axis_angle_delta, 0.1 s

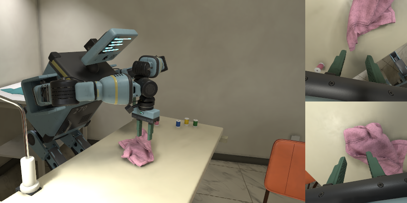R 593 -176 880, -1 1 -100, -99 15 1, 45. L 448 27 919, 1 0 -100, -76 -65 -1, 45. Base. Camera 1062 -1034 1303, -44 86 -27, 88 47 5

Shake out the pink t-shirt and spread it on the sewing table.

right position: 1.5 -1.7 -0.7; rotation: 0.00 0.00 -1.00 5.0
left position: 0.0 -2.3 -1.0; rotation: 0.00 0.00 -1.00 3.5
base: 0.0 0.0 0.0
